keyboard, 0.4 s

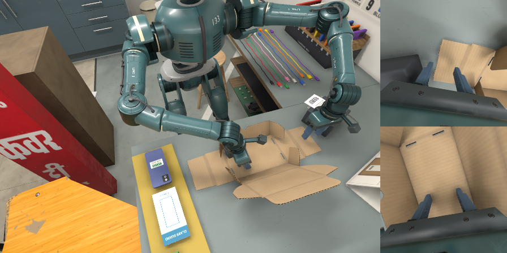R 154 707 350, 36 93 7, 19 0 -98, 60. L 421 686 433, -9 100 -3, -95 -9 -29, 50. Base. Camera 724, -6 81 58, 100 7 0

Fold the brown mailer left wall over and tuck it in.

L> a1 f13 s1
